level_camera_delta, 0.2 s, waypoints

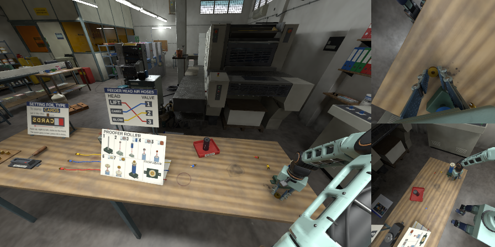R 512 705 347, 0 100 0, -68 0 73, 28. Base. Camera 730, 0 56 83, 100 0 0

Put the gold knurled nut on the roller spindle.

R500486500500500500472 B500500500
